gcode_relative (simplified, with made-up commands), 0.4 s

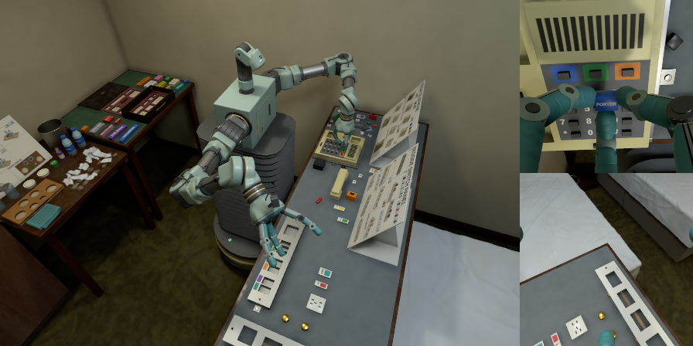R 484 -684 436, 76 -43 -49, -64 -63 -44, 142, tips 0 -82 147, 71 41 147, -71 41 147. L 435 173 87, 0 0 -100, 46 -89 0, 15, tips 0 18 146, 15 -10 147, -9 -5 143. Base. Camera 641 -1115 1182, -33 62 -71, 91 41 -6

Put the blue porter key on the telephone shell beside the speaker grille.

T2 G91 G1 X3.4 Y26.0 Z-19.6 A0.0 B0.1 C1.7 S0.0
